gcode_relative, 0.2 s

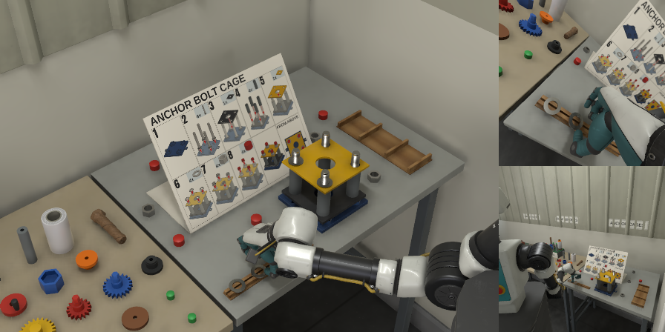R 545 -303 34, -1 0 -100, 83 -56 0, 30, tips 16 15 107, 16 78 108, 6 44 75, -10 40 66, -22 39 60. Base. Camera 261 690 1237, 22 -72 -66, -96 -27 -2

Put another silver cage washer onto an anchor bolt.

G91 G1 X-0.2 Y0.7 Z-14.0
